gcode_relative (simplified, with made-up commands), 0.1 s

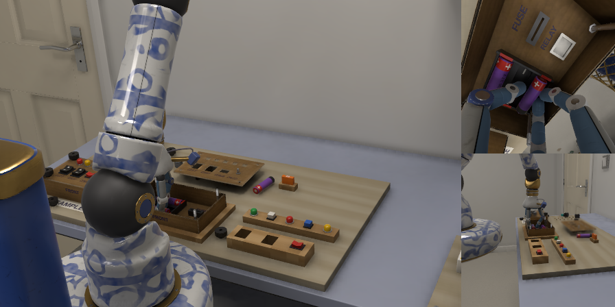R 370 174 49, -7 0 -100, -100 0 7, 17, tips 0 -28 147, 7 7 147, -9 6 146. Base. Camera -603 -592 766, 78 45 -44, 47 -88 -7

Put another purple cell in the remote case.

G91 G1 X0.0 Y0.0 Z0.0 A0.0 B0.0 C0.0 S14.4
M100 (index) -0.9 -0.6 -0.3
M100 (middle) 2.7 -1.8 -0.1
